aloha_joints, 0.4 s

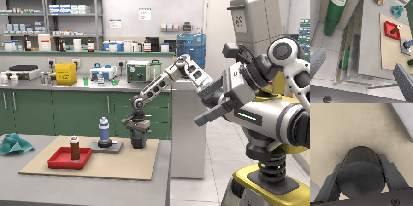R joints 30 114 -69 102 -73 52 -44, 225 -573 29, 0 0 -100, 51 -86 0, 56. L joints 90 49 -36 121 -81 87 44, 384 110 416, 49 -63 -60, -61 -74 28, 110. Torso joints 424. Base. Camera 796 627 603, -47 -84 -27, -88 48 0
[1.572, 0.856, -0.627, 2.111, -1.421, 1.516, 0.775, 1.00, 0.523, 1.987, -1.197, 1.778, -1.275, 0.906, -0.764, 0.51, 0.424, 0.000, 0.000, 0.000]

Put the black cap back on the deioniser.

[1.571, 0.857, -0.626, 2.111, -1.420, 1.515, 0.775, 1.00, 0.547, 2.030, -1.157, 1.791, -1.246, 0.971, -0.842, 0.42, 0.424, 0.000, 0.000, 0.000]
